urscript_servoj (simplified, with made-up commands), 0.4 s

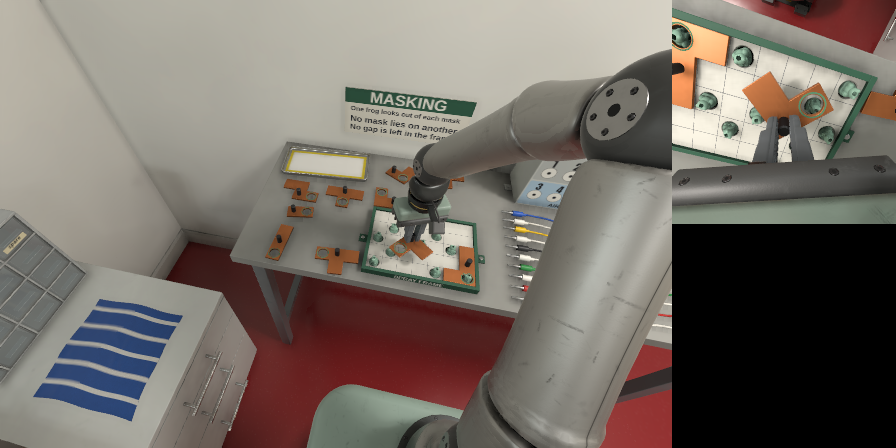R joints 11 30 27 116 -22 39 8, 485 87 79, 0 0 -100, -38 93 0, 12. Torso joints 499. Camera 6 166 703, 60 13 -79, 22 -98 0
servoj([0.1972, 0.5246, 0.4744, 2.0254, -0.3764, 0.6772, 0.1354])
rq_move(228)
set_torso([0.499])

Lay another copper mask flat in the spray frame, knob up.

servoj([0.3167, 0.5247, 0.5458, 2.0532, -0.4309, 0.6754, -0.1800])
rq_move(255)
